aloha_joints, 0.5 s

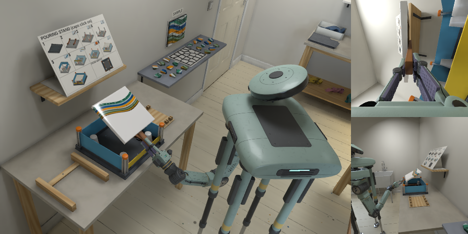R joints -39 8 -71 121 -97 -53 -20, 256 522 964, 54 67 51, 32 40 -86, 14. Torso joints 609. Base. Camera -919 630 2085, 77 -16 -62, -11 -99 11
[-0.676, 0.134, -1.243, 2.111, -1.692, -0.926, -0.355, 0.11, 0.609, 0.000, 0.000, 0.000]

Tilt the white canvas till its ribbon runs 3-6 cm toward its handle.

[-0.638, 0.120, -1.257, 2.075, -1.800, -0.888, -0.253, 0.00, 0.609, 0.000, 0.000, 0.000]
